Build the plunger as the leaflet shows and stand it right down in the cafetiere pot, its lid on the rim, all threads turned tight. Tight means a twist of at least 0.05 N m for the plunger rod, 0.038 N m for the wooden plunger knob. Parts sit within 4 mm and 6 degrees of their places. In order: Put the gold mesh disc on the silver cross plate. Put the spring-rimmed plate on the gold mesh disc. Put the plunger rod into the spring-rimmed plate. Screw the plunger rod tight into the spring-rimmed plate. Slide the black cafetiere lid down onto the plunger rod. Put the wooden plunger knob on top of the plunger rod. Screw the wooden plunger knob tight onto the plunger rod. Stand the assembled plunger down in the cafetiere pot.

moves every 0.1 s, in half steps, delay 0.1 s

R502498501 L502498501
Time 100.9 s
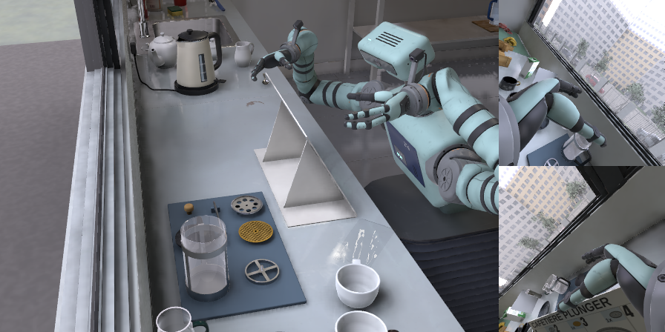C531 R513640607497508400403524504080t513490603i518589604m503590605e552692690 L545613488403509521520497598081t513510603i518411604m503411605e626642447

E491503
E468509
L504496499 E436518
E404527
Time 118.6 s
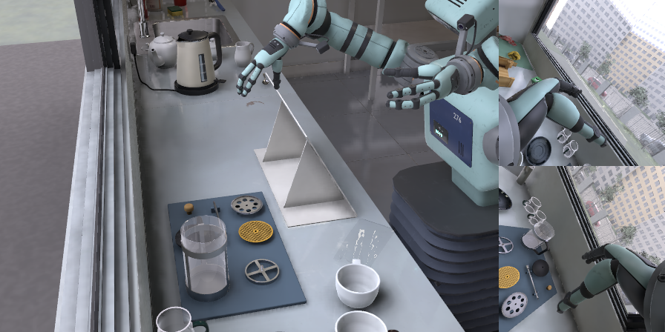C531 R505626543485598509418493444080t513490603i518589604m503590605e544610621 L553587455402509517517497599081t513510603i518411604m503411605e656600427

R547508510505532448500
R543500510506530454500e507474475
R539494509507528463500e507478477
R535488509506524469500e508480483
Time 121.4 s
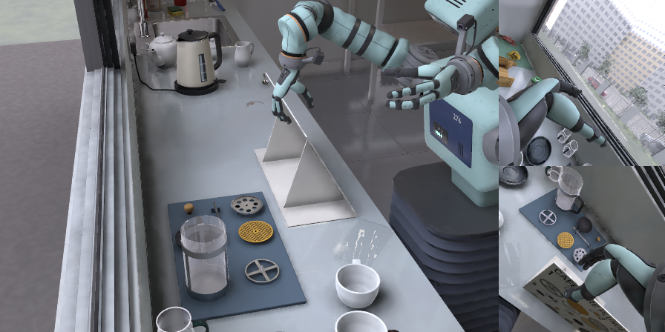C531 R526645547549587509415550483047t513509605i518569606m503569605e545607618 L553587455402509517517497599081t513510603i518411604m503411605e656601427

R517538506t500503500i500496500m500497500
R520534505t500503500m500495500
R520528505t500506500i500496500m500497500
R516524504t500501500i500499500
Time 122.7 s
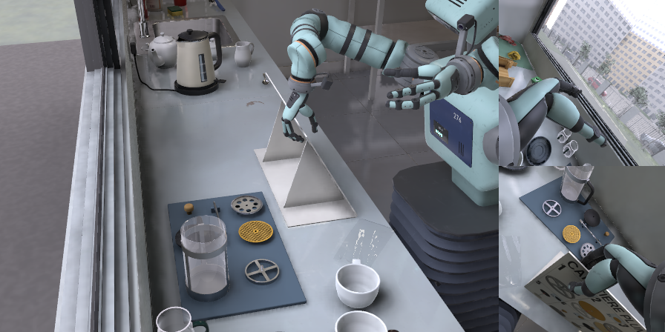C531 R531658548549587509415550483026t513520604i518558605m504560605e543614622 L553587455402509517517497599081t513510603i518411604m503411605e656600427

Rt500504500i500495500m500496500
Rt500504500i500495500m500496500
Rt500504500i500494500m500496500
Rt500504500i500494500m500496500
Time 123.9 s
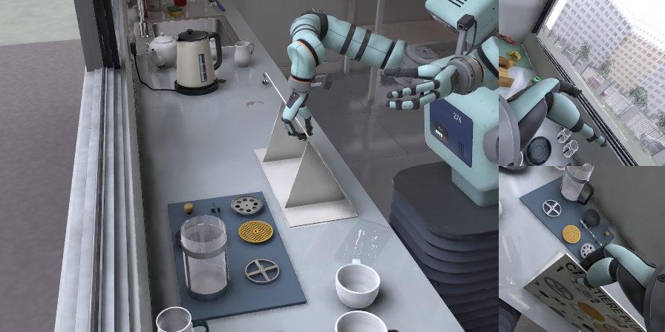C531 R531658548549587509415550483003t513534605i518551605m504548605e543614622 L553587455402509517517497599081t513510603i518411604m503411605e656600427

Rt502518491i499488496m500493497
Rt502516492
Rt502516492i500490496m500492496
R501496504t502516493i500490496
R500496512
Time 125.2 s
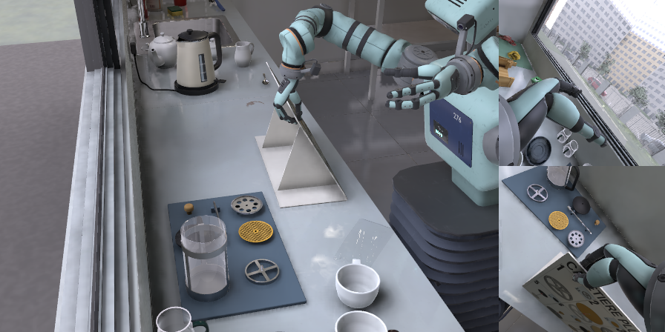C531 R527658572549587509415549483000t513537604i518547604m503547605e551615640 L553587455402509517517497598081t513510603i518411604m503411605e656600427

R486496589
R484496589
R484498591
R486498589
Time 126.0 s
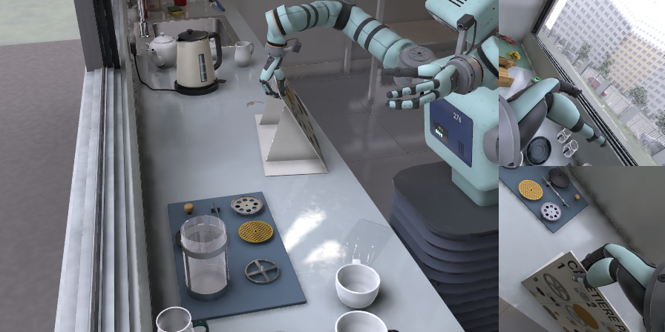C531 R520658611549587509415550484000t514536604i518547604m503546605e570618662 L553587455402509517517497599081t513510603i518411604m503411605e656600427

R486496587t500516492
R486496589
R486498589
R487498583
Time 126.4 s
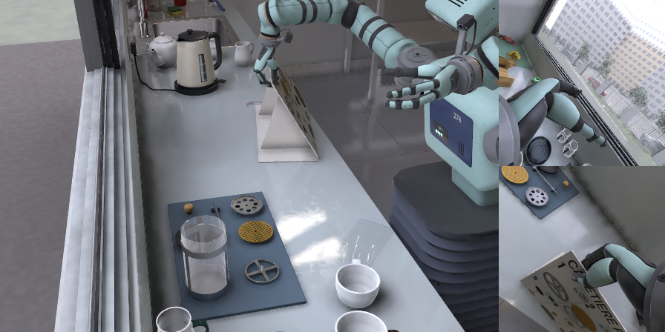C531 R516658631549587509415550483000t514537603i518547604m503546605e578618667 L553587455402509517517497599081t513510603i518411604m503411605e656600427

R488496575
R492496563t499516493i499489495
R493496552
R495496538
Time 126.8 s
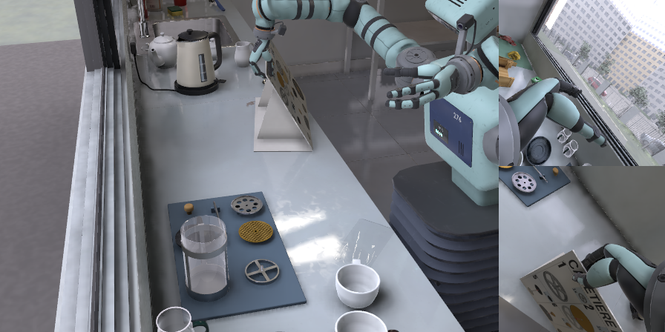C531 R513658647549587509415550484000t514536603i517547604m503546605e581618668 L553587456402509517517497599081t513510603i518411604m503411605e656600427

R499496524
R501496510
hold
hold
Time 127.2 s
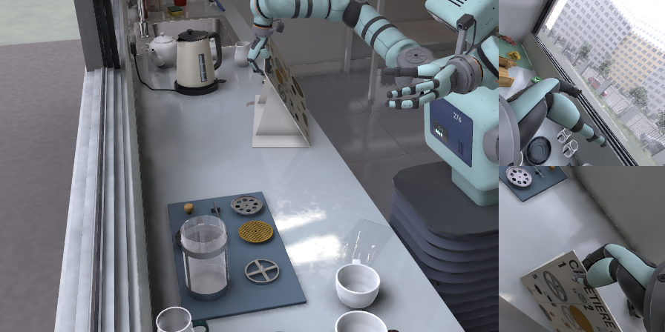C531 R512658652549587509415550484000t514536604i517547604m503545604e581618668 L553587456402509517517497599081t513510603i518411604m503411605e656600427

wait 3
R503496496
hold
Rt499515493
hold
hold
Rt499508497i500494498m500498499
Rt501500500i500500501m500500501
Rt500499500i500501500m500501500
Rt500499500i500501500m500502500
R502496498t500498499i500502499m500502499
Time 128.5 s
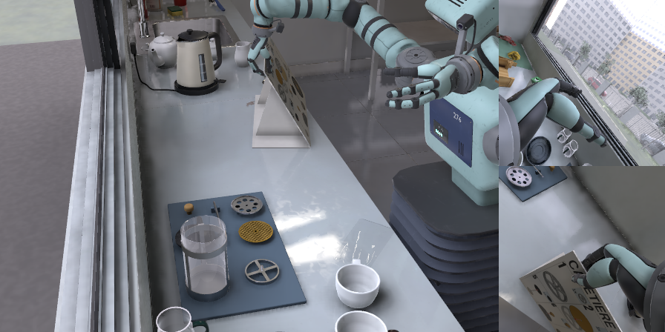C531 R512658651549587509415550484001t513534604i517549605m503546605e581618668 L553587456402509517517497599081t513510603i518411604m503411605e656600427

Rt500498500i500503500m500503500
Rt500489500i500510500m500509500
Rt499484501i500515501m500513501
Rt499482501i501515501m500515501
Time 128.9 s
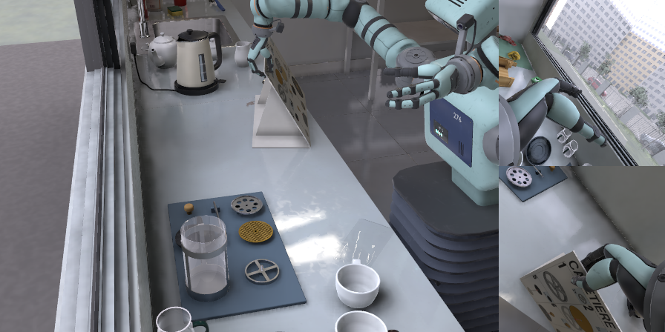C531 R512658651549587509415550484013t513528604i517555605m503553605e581618668 L553587456402509517517497599081t513510603i518411604m503411605e656600427

Ri501509500
Ri501502500m500506500
hold
Ri500499500
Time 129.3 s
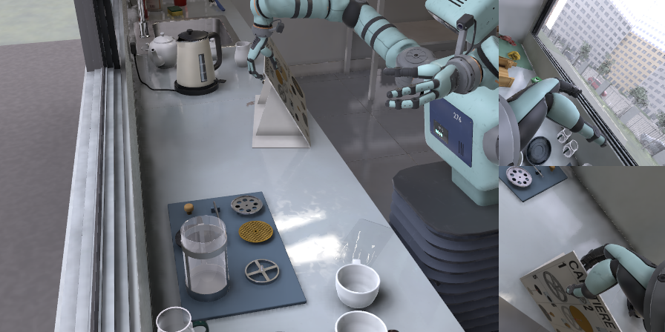C531 R512658651549587509415550484039t512514605i518566605m503566606e581618668 L553587456402509517517497599081t513510603i518411604m503411605e656600427

hold
R498488498
R490472497
R479456491
R470442486
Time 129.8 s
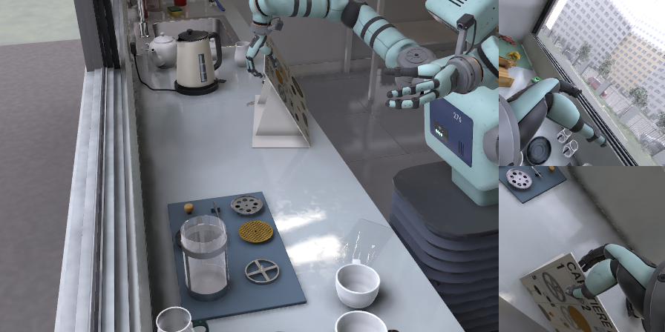C531 R511655651549587509415550483040t512513605i518565605m503566606e579618667 L553587456402509517517497599081t513510603i518411604m503411605e656600427

R474456466499502504500
R490490440501502510500
R505516420500504514500
R512530411498506518500
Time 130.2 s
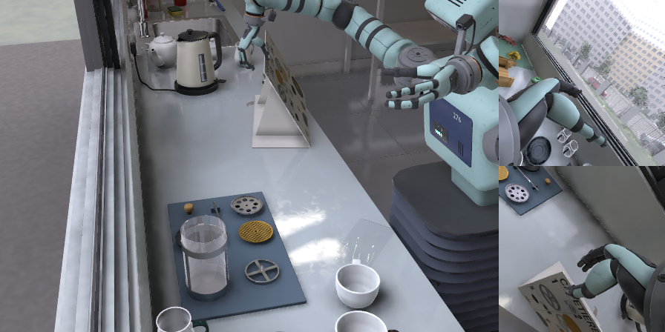C531 R505648643546588509413547484040t512513605i518565605m503566606e573618664 L553587455402509517517497599081t513510603i518411604m503411605e656600427

R514538407496504518500
R515540405496504516500
R513540405496504516500
R513542405496504518500
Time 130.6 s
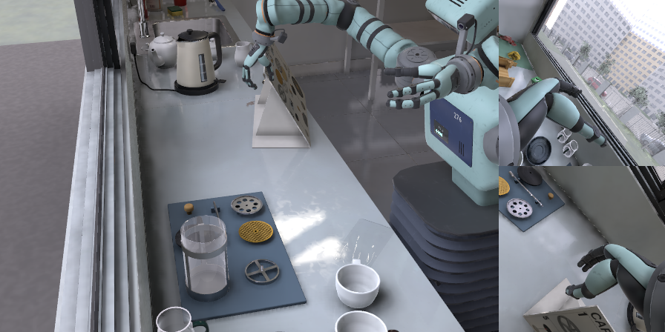C531 R507657623535594506407535487040t512513605i518565605m503566606e574619665 L554587456402509517517497599081t513510603i518411604m503411605e656600427

R513542405496504518500
R513540405494506517500
R514540407494506515500
R514540407496504516500e454516468
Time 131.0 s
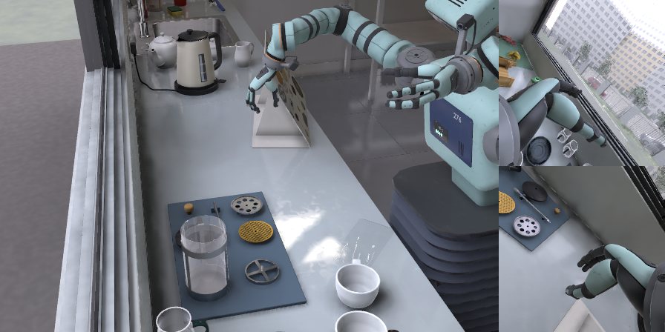C531 R509667601522597503403522490040t512513605i518565605m503566606e568622662 L553587455402509517517497599081t513510603i518411604m503411605e656600427

R512540407498504518500
R513538405498504518500
R512538407496504516500
R512540407496504516500
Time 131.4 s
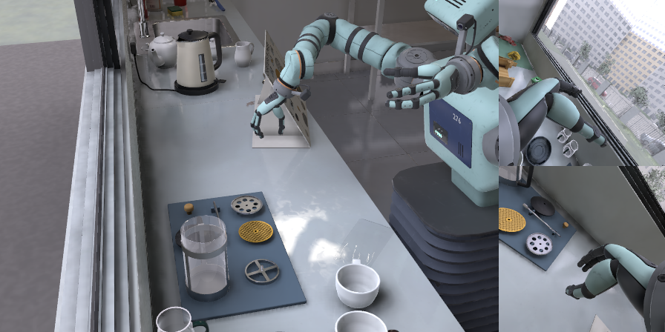C531 R511676580510600500401510493040t512513605i518565605m503566606e556627652 L553587455402509517517497599081t513510603i518411604m503411605e656601427

R514540407496504518500
R514540407496504518500
R512540411496504516500
R511536417496504516500
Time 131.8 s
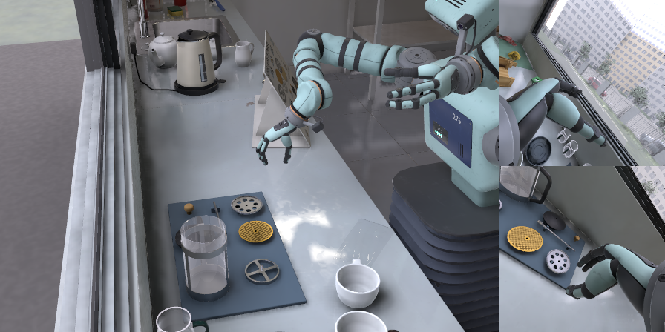C531 R513686559497600498400497496040t512513605i518565605m503566606e544634635 L553587455402509517517497599081t513510603i518411604m503411605e656601427

R509530431498504514500
R508520453499504510500
R505510474
R503502492
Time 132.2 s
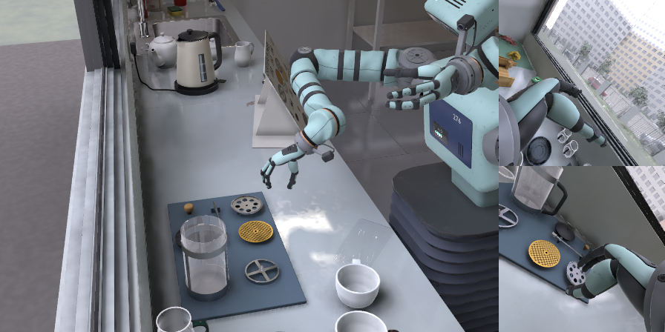C531 R515693543488599497401488499040t512513605i518565605m503566606e538640619 L553587455402509517517497599081t513510603i518411604m503411605e656601427

R502498500
hold
hold
R502496502500500502500
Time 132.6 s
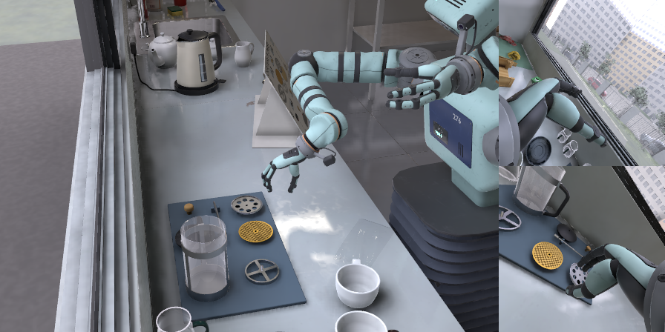C531 R515694542487599496401487500040t512513605i518565605m503566606e537641617 L553587455402509517517497599081t513510603i518411604m503411605e656601427

hold
L502500502502502498500
R502498502 L498508502508504497500
L494520501517508494500e499506496
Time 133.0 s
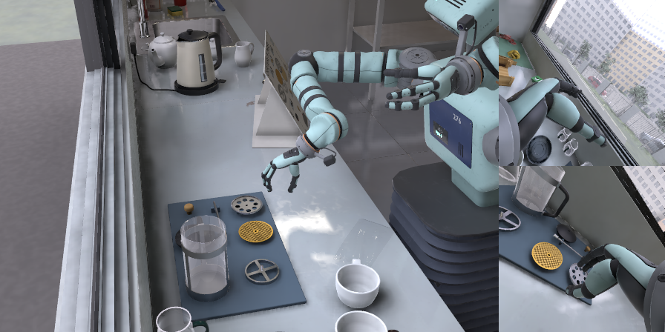C531 R515694542487599496401487500040t512513605i518565605m503566606e537641617 L553588455402510518518495598081t513510603i518411604m503411605e655601427

L489532505525512491500e499510494
L485542508536516489500e492518487
L482550514548520484500e488524482
L483554524559524484500e485528480
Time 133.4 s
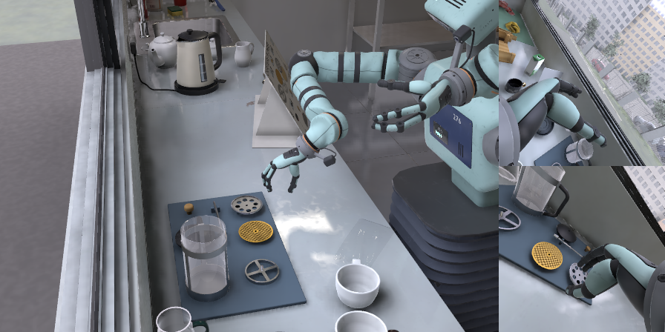C531 R515694542487599496401487500040t512513605i518565605m503566606e537641617 L550597457405511531526470592081t513510603i518411604m503410605e654604425

L481554534567528483500e481536477
L482552544577530480500e477540477
L485544554589530480500e471544476
L486532561600530479500e467548475
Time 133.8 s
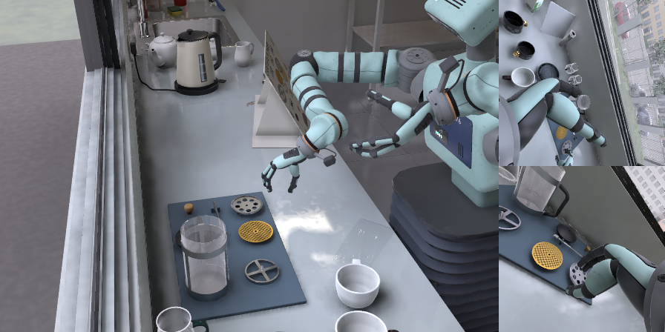C531 R515694542487599496401487500040t512513605i518565605m503566606e537641617 L545609466415499553535423554081t513510603i518411604m503410605e650612420

L484518562608528476500e461550477
L480504558617524473500e452554480
L475492549621520468500e444560482
L465488536624514462500e441554488
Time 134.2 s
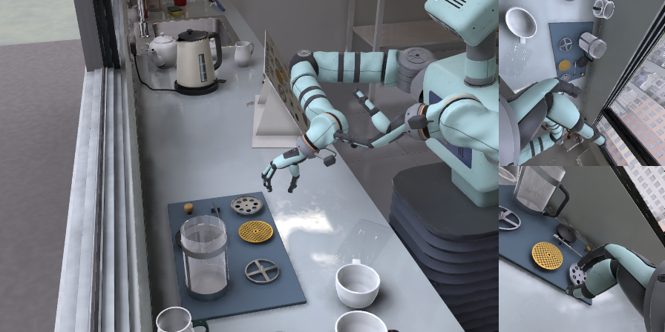C531 R515694542487599496401487500040t512513605i518565605m503566606e537641617 L541611478422466553521407470081t513510603i518411604m503410605e642622415

Re500504500 L452492524625508456500e436554494
L440504512624502448500e430556499
L427526506619496437500e431550503
L421552506612492430500e428544511
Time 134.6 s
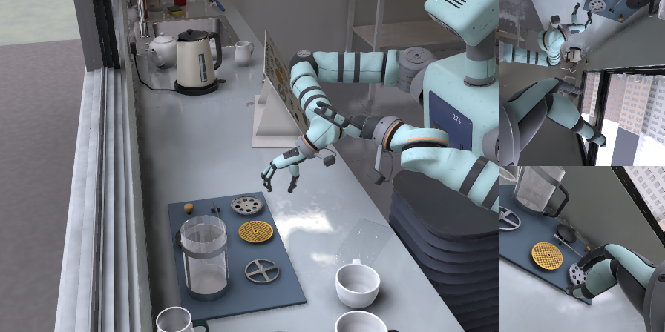C531 R515694542487599496401486500040t512513605i518565605m503566606e537641617 L528611481409463517494470405081t513510603i518411604m503410605e629633413

L422580512601488423500e427540517
L428608523590484417500
L439628534576482411500
L456630541566480412500e434518530
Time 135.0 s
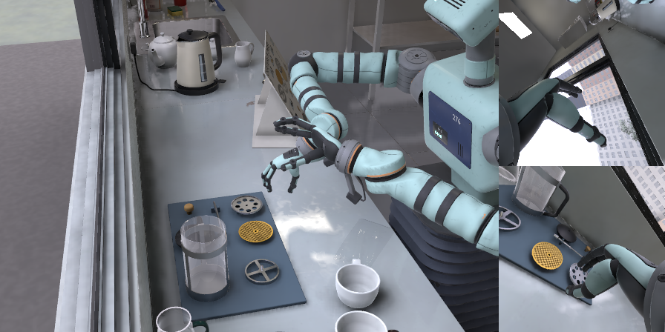C531 R515694542487599496401487500040t512513605i518565605m503566606e537642617 L510634483402519497511544411081t513510603i518411604m503410605e613642417

L474620541556478415500e439514530
L491608539545476419500e446504529
L503596539536476424500
L513586538527478431500
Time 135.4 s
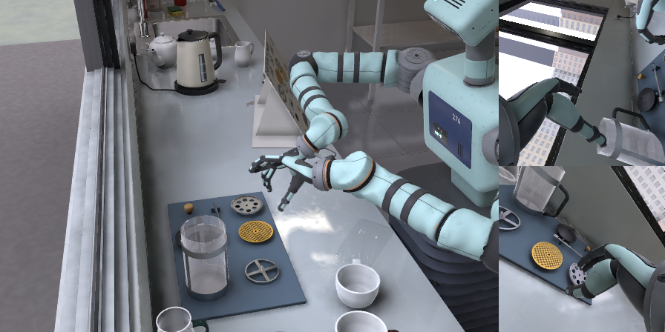C531 R515694542487599496401487500040t512513605i518565605m503566606e537641617 L505662492433574502558554439081t513510603i518411604m503410605e601645423

L523574537520480438500
L530562534515484446500
L529550528508486455500
L527538524505490462500
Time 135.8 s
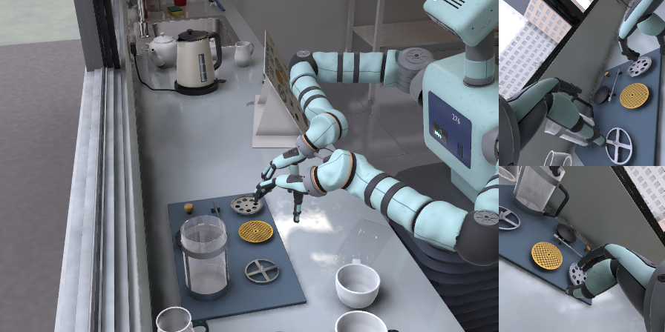C531 R515694542487599496401487500040t512513605i518565605m503566606e537641618 L511680500471595508585529456081t513510603i518411604m503410605e592645428

L522524517504492472500
L517516510502494482500
L509506505501498492500
hold
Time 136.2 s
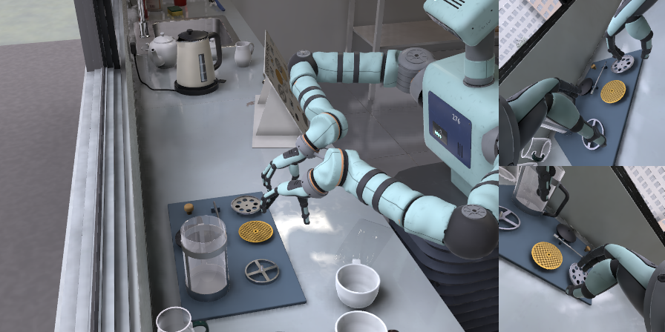C531 R515694542487599496401487500040t512513605i518565605m503566606e537641618 L516686503489599509591514462081t513510603i518411604m503410605e588644431

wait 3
L504496503
L504494503
hold
hold
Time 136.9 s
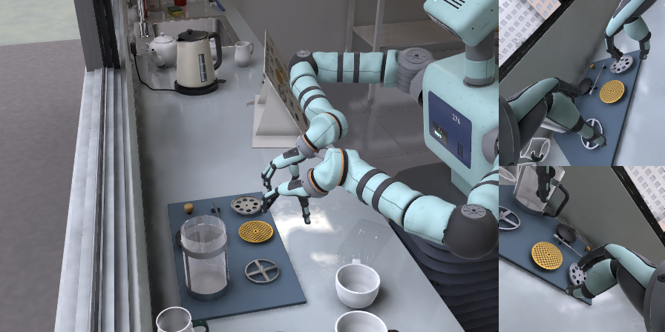C531 R515694542487599496401487500040t512513605i518565605m503566606e537641618 L516685503489599509591514461081t513510603i518411604m503410605e588644431

hold
R502508500e498518500 L502508500500500498500e496516501
R502528500500500498500e492548501 L502526500e490544499
R500542500e486570502 L500542500e486566496
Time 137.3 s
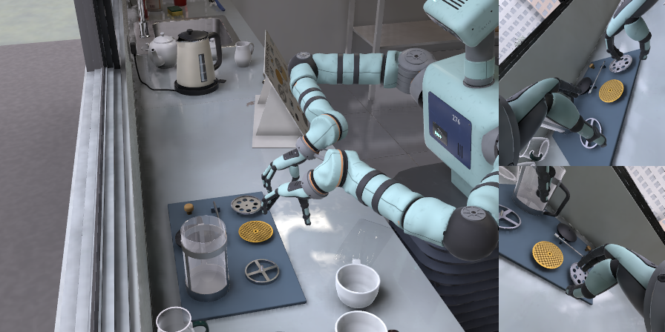C531 R515696542487599496401487500040t512513605i518565605m503566606e537643618 L516687503490599509591513462081t513510603i518411604m503410605e588645431

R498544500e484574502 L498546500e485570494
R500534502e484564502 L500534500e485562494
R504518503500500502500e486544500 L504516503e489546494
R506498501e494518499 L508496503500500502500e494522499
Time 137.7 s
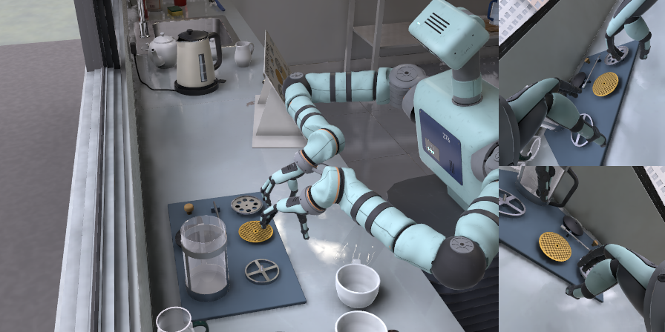C531 R514706542488599496401488500040t512513605i518565605m503566606e534658618 L516697503490599509591513461081t513510603i518411604m503410605e586659430

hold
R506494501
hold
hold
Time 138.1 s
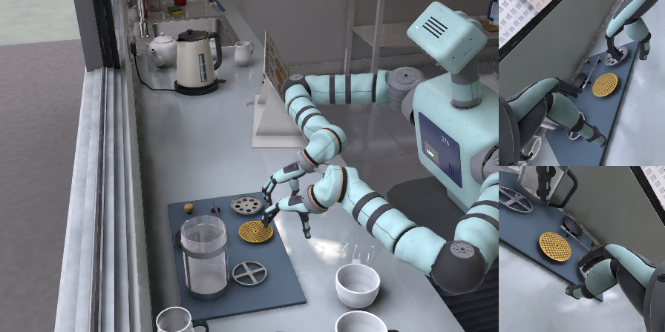C531 R515705542487599496401487499040t512513605i518565605m503566606e533660618 L517696503489599509591513462081t513510603i518411604m503410605e585662429

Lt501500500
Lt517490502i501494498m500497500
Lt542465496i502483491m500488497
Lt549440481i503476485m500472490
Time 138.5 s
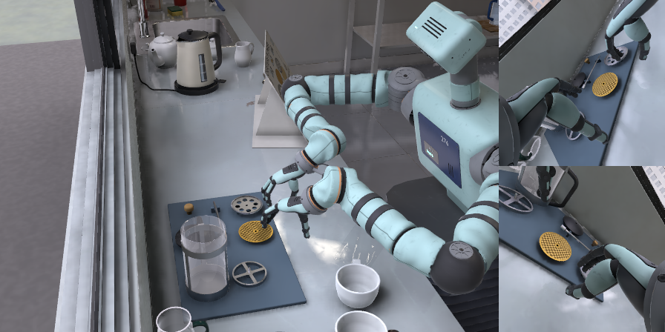C531 R515705542487599496401487499040t512513605i518565605m503566606e533660618 L516697503490599509591513462081t522506605i518408603m503409605e585662429

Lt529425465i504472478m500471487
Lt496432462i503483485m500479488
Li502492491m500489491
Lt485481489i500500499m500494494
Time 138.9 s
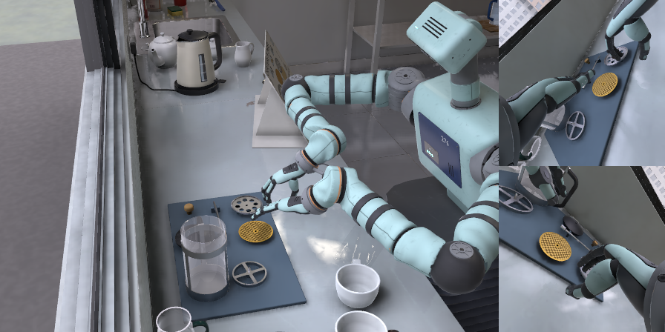C531 R515705542487599496401487500040t512513605i518565605m503566606e533660618 L516696503490599509591513462033t561425570i522381584m503378592e585662429

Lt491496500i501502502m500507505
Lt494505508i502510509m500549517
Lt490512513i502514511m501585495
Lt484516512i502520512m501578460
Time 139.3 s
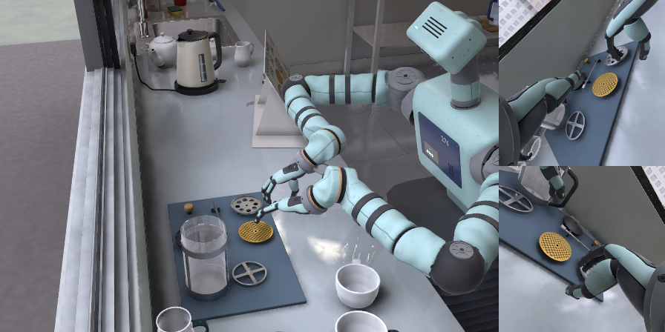C531 R515705542487599496401487500040t512513605i518565605m503566606e533660618 L516696503490599509591513462008t546418569i523389592m503404604e585662429

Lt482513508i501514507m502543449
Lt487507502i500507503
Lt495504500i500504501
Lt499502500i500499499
